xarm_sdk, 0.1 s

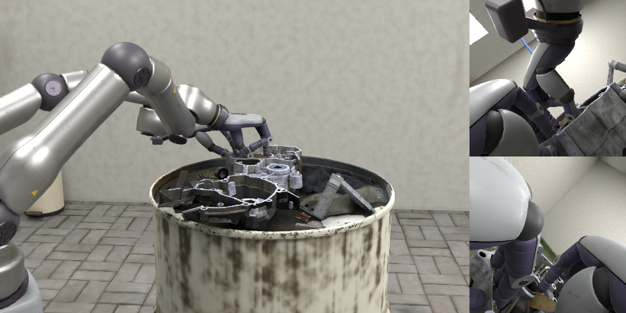R 735 -204 946, 34 -23 -91, 88 -26 40, 6, tips 16 32 137, 24 71 139, 5 37 99, -11 30 89. L 714 -127 942, 35 -63 -70, -32 62 -72, 4, tips 15 -43 136, 23 -61 138, 5 -66 138, -13 -69 134. Camera -396 -1260 1376, 68 69 -27, 71 -70 -1
right.set_servo_cartesian([734.8, -204.3, 946.0, 156.5, 6.7, 70.5])
right.set_gripper_position(46)
right.move_thumb(16.4, 31.8, 136.8)
right.move_index(24.2, 71.4, 138.8)
right.move_middle(5.5, 36.6, 98.9)
right.move_ring(-10.9, 30.5, 88.6)
left.set_servo_cartesian([714.3, -126.9, 942.3, -134.2, 0.9, -151.9])
left.set_gripper_position(33)
left.move_thumb(14.9, -42.7, 135.8)
left.move_index(23.3, -61.0, 137.9)
left.move_middle(5.5, -65.7, 138.5)
left.move_ring(-13.4, -69.3, 133.5)

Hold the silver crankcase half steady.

right.set_servo_cartesian([734.0, -203.8, 947.5, 156.6, 6.8, 70.5])
right.set_gripper_position(1)
right.move_thumb(16.4, 35.9, 136.8)
right.move_index(23.2, 63.8, 137.7)
right.move_middle(5.5, 36.9, 98.6)
right.move_ring(-10.9, 30.8, 88.4)
left.set_servo_cartesian([714.9, -127.6, 940.2, -133.9, 0.3, -151.7])
left.set_gripper_position(0)
left.move_thumb(20.9, -70.4, 123.0)
left.move_index(22.3, -43.2, 130.2)
left.move_middle(5.5, -53.9, 132.5)
left.move_ring(-13.4, -63.4, 131.6)
